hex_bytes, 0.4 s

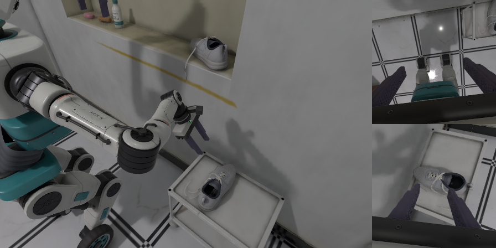R 84 656 579, 49 87 -2, -42 22 -88, 62. L -331 210 830, 0 100 0, 79 0 -61, 128. Camera 1369, 1 68 73, 100 -2 0

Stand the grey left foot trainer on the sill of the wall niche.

73CB7CB1176E889975840800800800800800800000
